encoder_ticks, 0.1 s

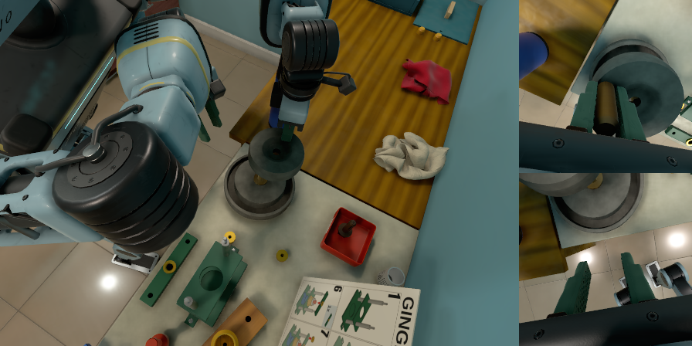R joints 146 -2 -95 113 -86 89 -50, 369 57 151, 30 -10 -95, -29 -96 1, 37. L joints 135 23 -90 92 100 -94 69, 534 79 172, 1 0 -100, -1 -100 0, 20. Torso joints 299. Base. Camera 512 -309 665, -3 48 -87, 98 20 8
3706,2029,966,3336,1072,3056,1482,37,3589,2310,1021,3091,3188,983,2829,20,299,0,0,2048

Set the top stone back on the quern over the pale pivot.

3712,1999,980,3349,1086,3060,1525,37,3582,2303,1028,3128,3193,995,2873,0,300,0,0,2048
